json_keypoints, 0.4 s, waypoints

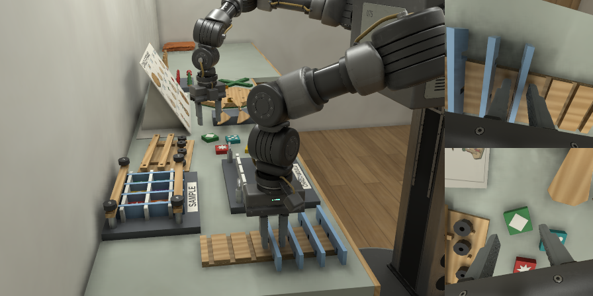R 563 -281 833, 0 0 -100, -95 -32 0, 57. L 531 380 796, 0 1 -100, 100 -8 0, 24. Base. Camera 735 1076 1304, -14 -91 -39, -98 17 -4
{"right": {"points": [563.0, -281.1, 953.0, 599.1, -268.6, 833.0, 526.4, -293.3, 833.1]}, "left": {"points": [531.2, 379.4, 915.8, 552.9, 378.3, 795.8, 509.2, 381.9, 795.9]}, "base": [0.0, 0.0, 0.000]}

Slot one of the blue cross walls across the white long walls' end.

{"right": {"points": [563.1, -281.1, 952.9, 599.1, -268.6, 832.8, 526.5, -293.3, 832.9]}, "left": {"points": [531.4, 379.5, 921.8, 541.4, 379.3, 801.8, 521.2, 380.9, 801.8]}}
